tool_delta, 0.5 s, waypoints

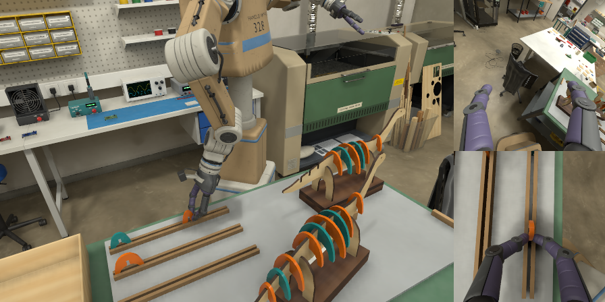R -130 580 672, -37 91 -17, -42 0 91, 4, tips 0 -8 146, 0 13 147. L 530 182 1306, 61 52 -60, -42 -43 -80, 126, tips 0 75 146, 0 -74 147. Base. Camera 619, -3 49 87, 100 6 0

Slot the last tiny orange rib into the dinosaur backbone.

R502466441505500487496t500523486i500463477 L500500499500500500500 B500500500
